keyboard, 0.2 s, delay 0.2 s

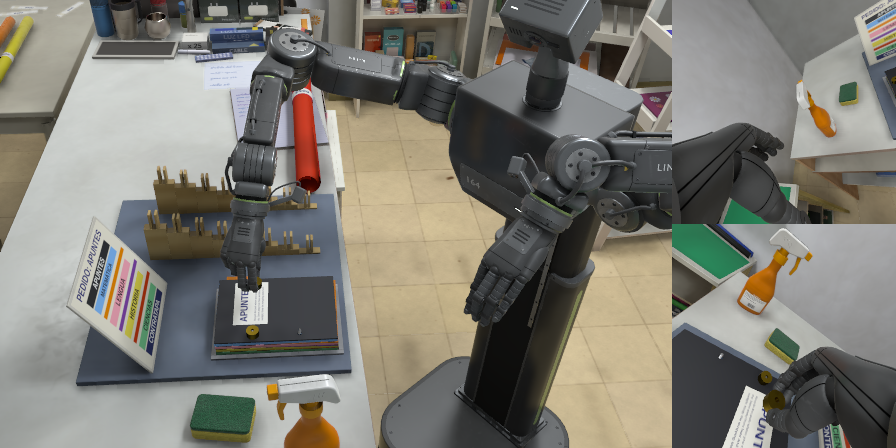R -133 868 848, 1 100 1, -20 1 -98, 14, tips 13 26 105, 20 54 106, 6 51 105, -9 36 47, -18 35 43. L 223 683 649, 0 100 0, 75 0 66, 81, tips 13 10 103, 18 -89 104, 3 -90 105, -11 -90 102, -24 -88 86. Base. Camera 990, 1 66 75, 100 -1 0

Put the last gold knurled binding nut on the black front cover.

R> d12 f1 s8 q9 x14
